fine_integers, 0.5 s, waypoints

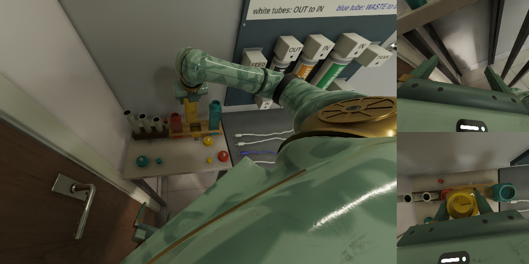R 465 -296 1038, 38 -18 -91, -42 -91 0, 52. L 285 34 726, 68 -62 -39, -73 -52 -46, 110. Base. Head -39 54. Camera 102 -46 1428, 46 -37 -81, -63 -78 0
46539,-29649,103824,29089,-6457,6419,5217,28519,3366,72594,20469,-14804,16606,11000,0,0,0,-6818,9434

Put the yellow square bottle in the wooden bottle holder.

46111,-31700,96945,28292,-8459,6202,4205,28528,3369,72592,20472,-14800,16608,11000,-1,-6,-1,-6817,9434
